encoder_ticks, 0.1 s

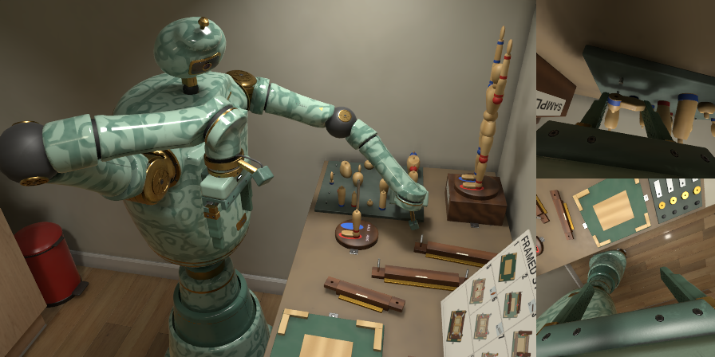R joints 6 127 26 131 164 -99 77, 299 -288 407, 0 0 -100, -1 -100 0, 110. L joints 79 18 -122 45 -150 107 104, 547 403 39, -10 78 -61, -99 -13 0, 54. Torso joints 356. Base. Camera 665 -896 953, -36 76 -54, 92 38 -7
2116,3494,2339,3536,3911,924,2925,110,2950,2257,664,2557,344,3271,3232,54,356,0,0,2048

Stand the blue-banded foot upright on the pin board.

2116,3495,2339,3536,3911,924,2926,110,2936,2248,669,2532,345,3258,3232,44,356,0,0,2048
